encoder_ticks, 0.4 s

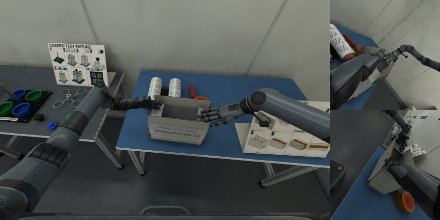R joints 22 76 -39 111 102 -53 -52, 482 -268 949, -1 -1 -100, 25 97 -1, 30, tips 58 103 74, 33 143 96, 6 156 98, -22 144 97. L joints 32 29 -20 63 121 -94 -3, 499 94 1005, -79 -60 -8, -61 79 7, 27, tips 58 -103 74, 33 -141 99, 6 -153 102, -22 -144 97. Torso joints 769. Base. Head 0 52. Camera 123 -1 1517, 62 0 -78, 0 -100 0
2303,2918,1609,3307,3207,1442,1453,30,58,103,74,33,143,96,6,156,98,-22,144,97,2413,2379,1823,2759,3421,976,2012,27,58,-103,74,33,-141,99,6,-153,102,-22,-144,97,769,0,0,2048,2049,2636

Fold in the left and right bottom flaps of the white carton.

2314,2912,1593,3308,3180,1438,1479,29,58,103,74,33,143,97,6,156,98,-22,144,98,2424,2349,1808,2750,3410,988,2026,28,58,-103,74,33,-143,96,6,-152,102,-22,-146,95,768,0,0,2048,2049,2637
